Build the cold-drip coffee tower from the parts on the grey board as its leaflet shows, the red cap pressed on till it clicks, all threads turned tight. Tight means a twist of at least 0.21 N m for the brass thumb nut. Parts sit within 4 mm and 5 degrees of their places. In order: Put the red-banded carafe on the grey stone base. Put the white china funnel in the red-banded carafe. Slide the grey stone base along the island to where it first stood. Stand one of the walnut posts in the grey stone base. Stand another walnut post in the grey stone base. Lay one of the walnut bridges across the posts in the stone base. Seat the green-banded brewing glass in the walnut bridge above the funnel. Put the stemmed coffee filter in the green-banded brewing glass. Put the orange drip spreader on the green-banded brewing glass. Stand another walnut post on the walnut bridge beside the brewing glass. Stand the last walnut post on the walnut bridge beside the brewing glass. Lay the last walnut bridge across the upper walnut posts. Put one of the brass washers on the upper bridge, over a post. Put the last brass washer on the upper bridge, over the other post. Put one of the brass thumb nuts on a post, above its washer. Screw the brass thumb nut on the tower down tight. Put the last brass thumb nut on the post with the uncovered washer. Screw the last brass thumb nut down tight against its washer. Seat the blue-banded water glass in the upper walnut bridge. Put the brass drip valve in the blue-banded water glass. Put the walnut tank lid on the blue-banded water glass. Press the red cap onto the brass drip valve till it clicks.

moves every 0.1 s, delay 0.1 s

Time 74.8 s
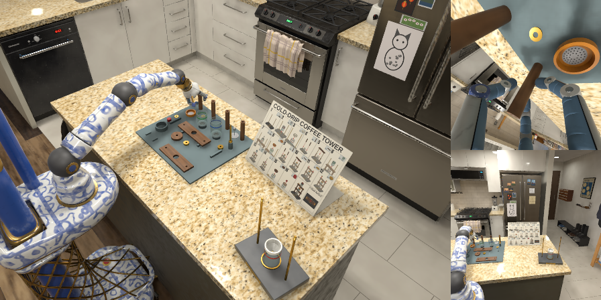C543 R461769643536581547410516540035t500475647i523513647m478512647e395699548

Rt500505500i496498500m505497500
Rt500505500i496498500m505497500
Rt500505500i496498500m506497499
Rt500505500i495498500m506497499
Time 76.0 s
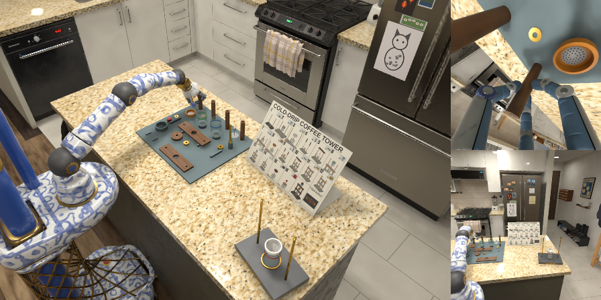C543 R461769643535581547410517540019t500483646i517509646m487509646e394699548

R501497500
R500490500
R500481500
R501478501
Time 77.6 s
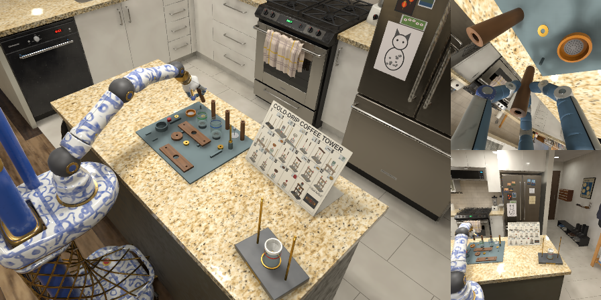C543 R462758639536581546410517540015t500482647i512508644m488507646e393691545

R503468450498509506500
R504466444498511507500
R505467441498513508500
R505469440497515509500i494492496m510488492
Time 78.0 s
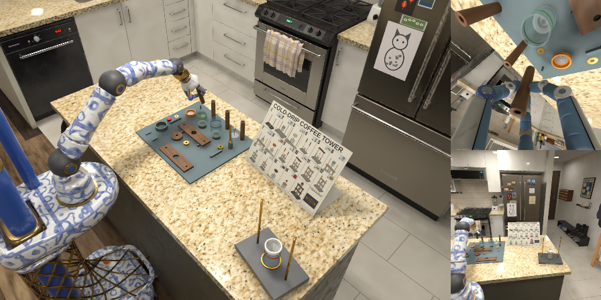C543 R463745619536584542415511551015t500482647i512507644m488507646e390675531

R505471440496516509500
R505472440496517509500
R505474439497518508500i495493497m509487493
R505475439497518508500
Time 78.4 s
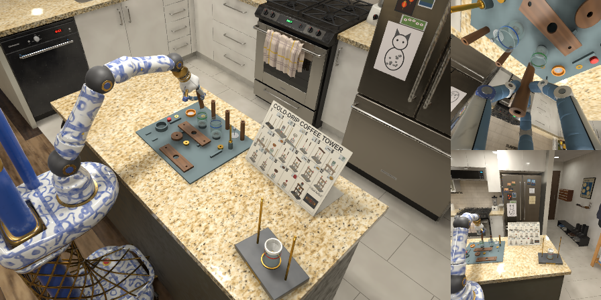C543 R464733594534589531427503569015t500482647i513507644m488506646e385664519

R505475438496518508500
R505476438496519507500
R506477437496520506500
R505478437496520506500
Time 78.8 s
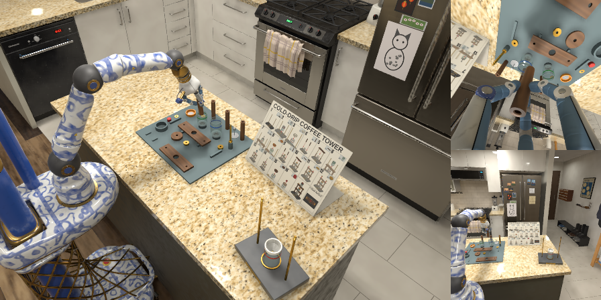C543 R466723568532593520448500585015t500482647i513507645m488506646e380657509

R506478437496519505500t500516492i496492497m508487493
R506478437496518504500
R506478437496518503500
R506478437496517503500
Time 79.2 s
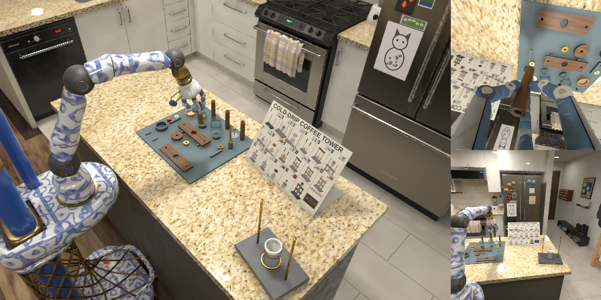C543 R468714541529595508472501596015t500482647i513507645m488506646e375654503

R506478436496516503500
R506478437496514502500
R505480442497511501500
R504482450497509500500
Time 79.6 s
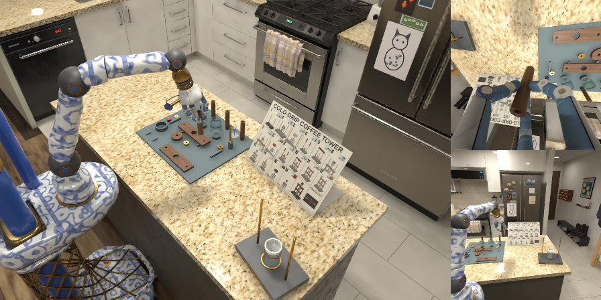C543 R469705515526596497495504600015t500482647i513507645m488506646e374653498

R503486462498506500500i497492497m508488493
R502491474
R502495486
hold
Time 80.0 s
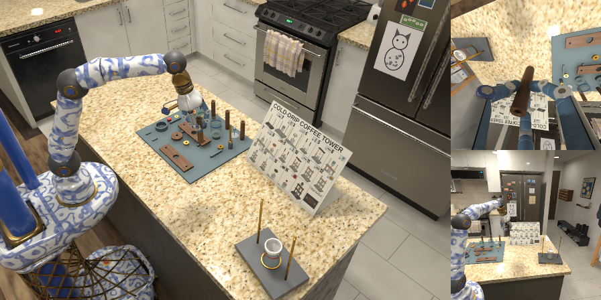C543 R470699498526596493503506600015t500482647i513507645m488506646e375653494

hold
hold
B500499500
B500493500
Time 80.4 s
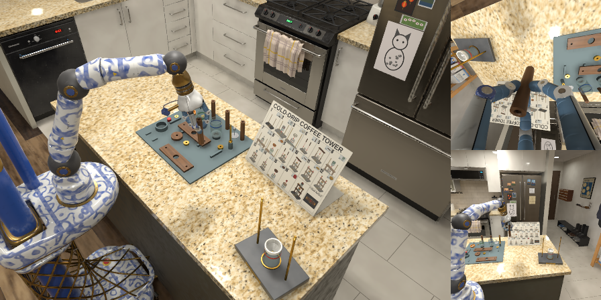C543 R470698497526596493503507600015t500482647i513507645m488506646e375653494

B500485500
B500476500
B500469500
B500462500
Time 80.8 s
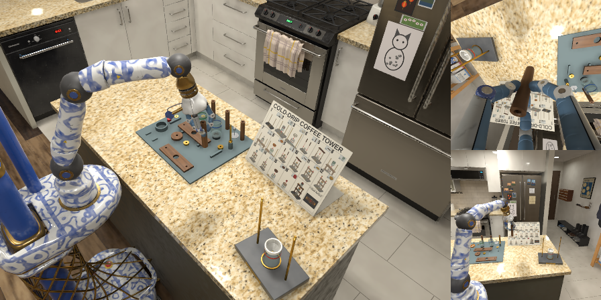C543 R475698491526596492503507600015t500482647i513507645m488506646e379653490

B500457500
B500452500
B500448500
B499444500
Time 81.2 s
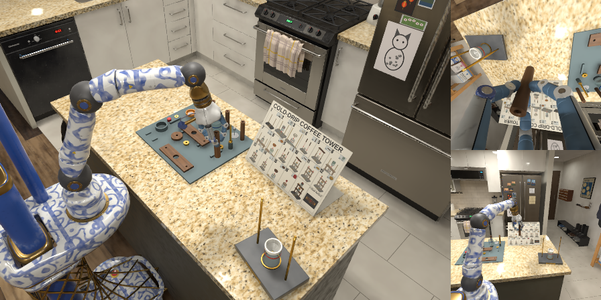C543 R487698477526596492503507600015t500482647i513507645m488506646e390653476

B499443499
B500444499
B500446500
B500448500
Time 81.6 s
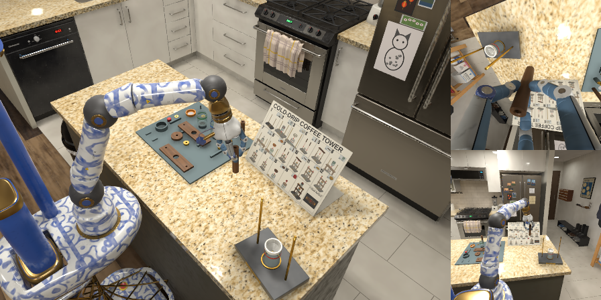C543 R501698460526596493504507600015t500482647i513507645m488506646e405653458

B500451500
B500457500
B500463500
B500470500
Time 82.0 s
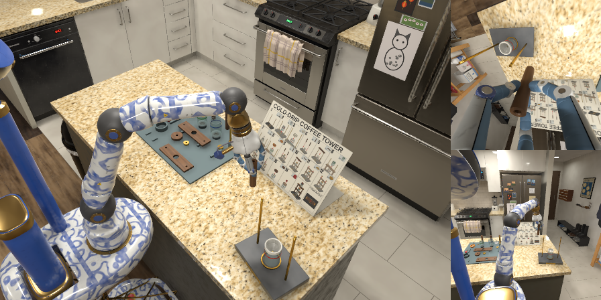C543 R515699444525596493503507600015t500482647i513507645m488506646e418653443

B500477500
B500486500
B500494500
hold
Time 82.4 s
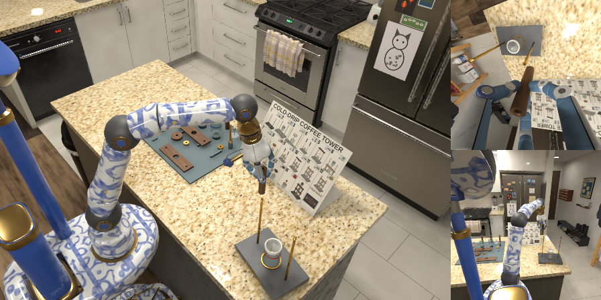C543 R521699437525596493503507600015t500482647i513507645m488506646e425653435

hold
hold
R502499500
R504499501
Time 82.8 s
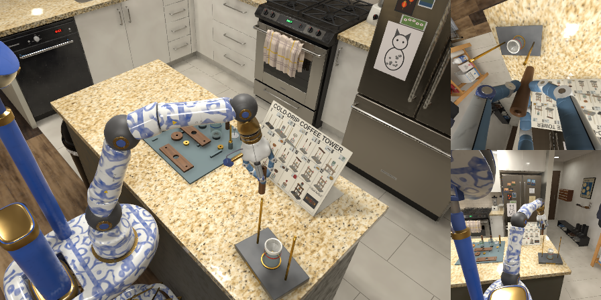C543 R521699437526596493503507600015t500482647i513507645m488506646e425653435

hold
hold
R500500499500499500500
hold
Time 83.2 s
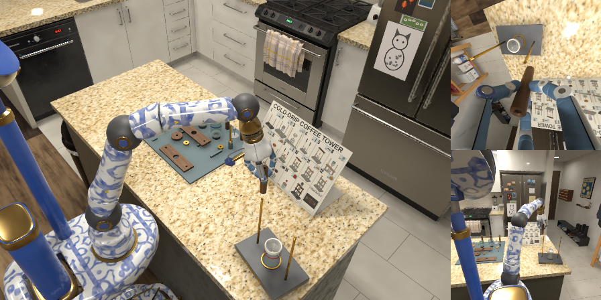C543 R522698438526596492503507600015t500482647i513507645m488506646e426653435

R500500500
hold
hold
hold
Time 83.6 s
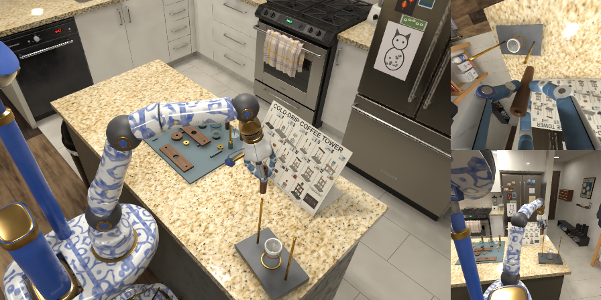C543 R522698438526596493503507600015t500482647i513507645m488506646e426653435

hold
R500500498
R500501495500500501500
R500501494
R500501494499501502500
R499501495
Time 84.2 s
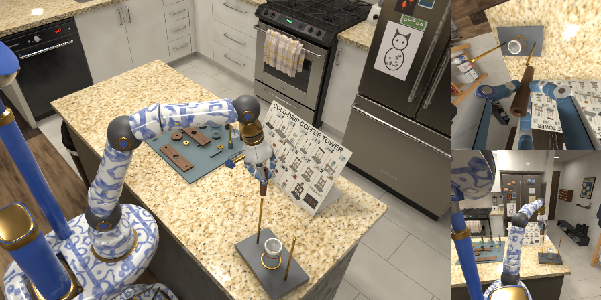C543 R522699436524597493503507600015t500482647i513507645m488506646e427653435

R500501495
R500502495500500501500
R500504496
R500505498
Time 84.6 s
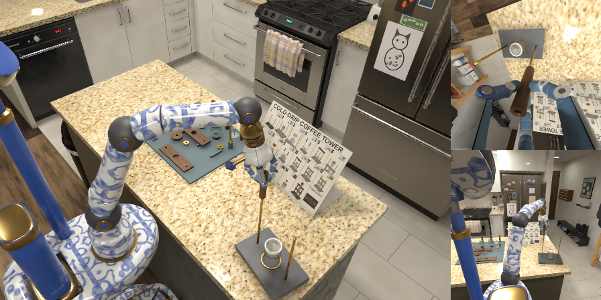C543 R521700434523597492503508600015t500482647i513507645m488506646e427654435

R499505499
R499505500
R500505500
R500506500
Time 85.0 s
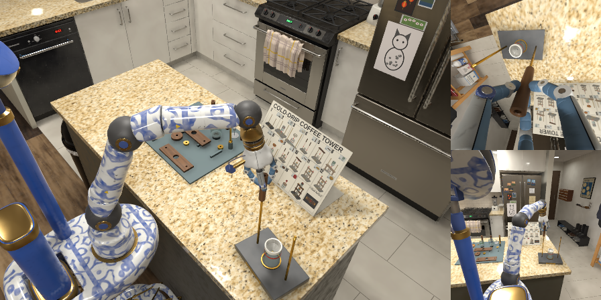C543 R521702433522597492503508600015t500482647i513507645m488506646e427654435

R500506500
R500505500
R500505500
R500505500
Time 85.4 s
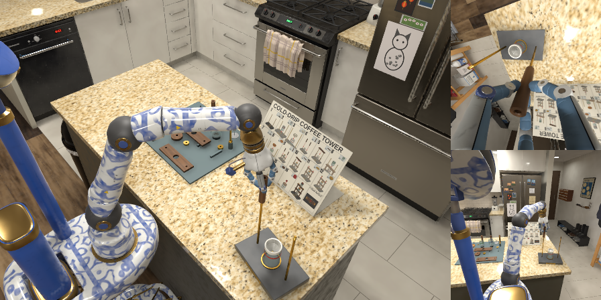C543 R521704433522597492503508600015t500482647i513507645m488506646e427653435

hold
hold
hold
R500510501497500499500t500514493i499495499m506490495
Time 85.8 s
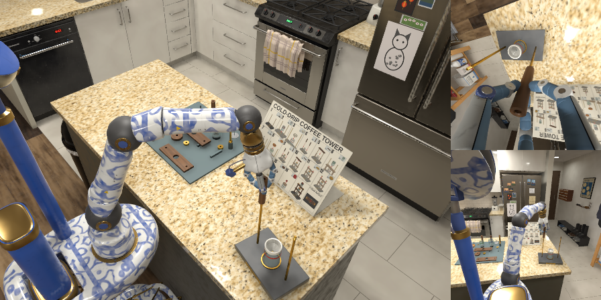C543 R521706433522597492503508600015t500482647i513507645m488506646e427653434

R499521501493500499500t500512494i500496499m505492496
R499528502490501498500t500511495i500497500m504493497
R499530502487501497500t500510495m504493497
R499532502485502497500t500509496i500498500m503494498
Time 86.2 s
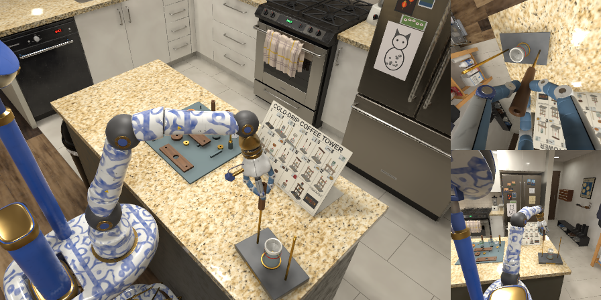C543 R521714433524595481504518598016t500482647i515507645m487507646e426653436

R499532502484502497500
R499533503484501496500t500508496m503495498
R499533503485501496500m504496498
R499533503486501497500
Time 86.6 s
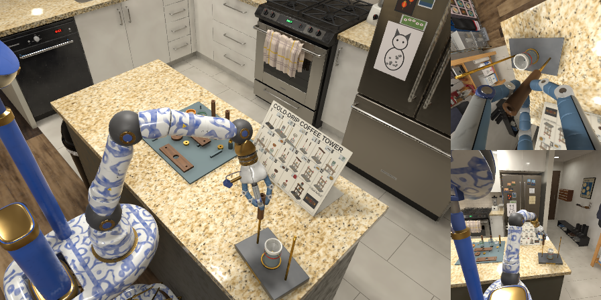C543 R521728434528587460508539592018t500481647i516507646m486505646e426654441

R499533502487502498500t500509496m504498498
R499534502491501498500m505498498
R499534502495500499500i497499499
R499534502i497500499m507498497
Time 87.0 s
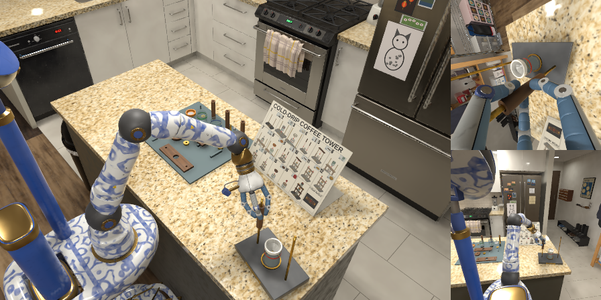C543 R521742433530579447511552584020t500481647i517506646m484505647e431657448

R500534502t500508497
R500533502
R499529502
R499525502
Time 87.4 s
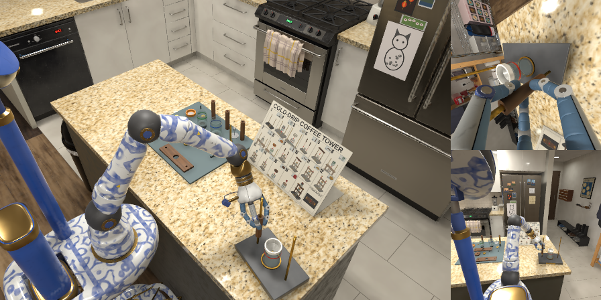C543 R521755433530579446511553584020t500481647i516506646m483505647e436661452

R500521502
R500518502
R500515502i499500500m509499497
R500509502
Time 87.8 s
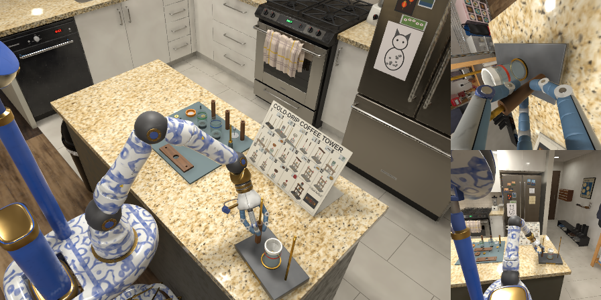C543 R521764433530579446511553584020t500481647i516507646m483505647e439664454

hold
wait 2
R500500501
hold
hold
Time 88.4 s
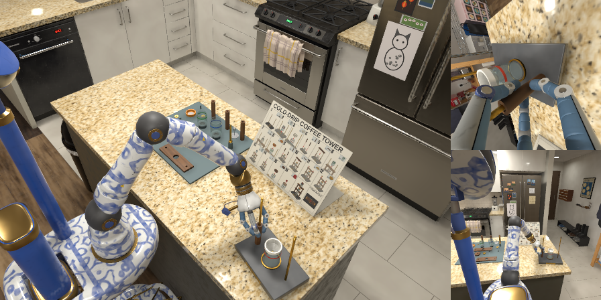C543 R521765433530579446510553584020t500481647i516507646m484506647e440665455

hold
Rt500505498m505499498
R500500502t500501500i499500500m501500500
Rt500499500i501500500m499500500
Rt500499500i502501500m499501500
Rt500499499i503502500m498501499
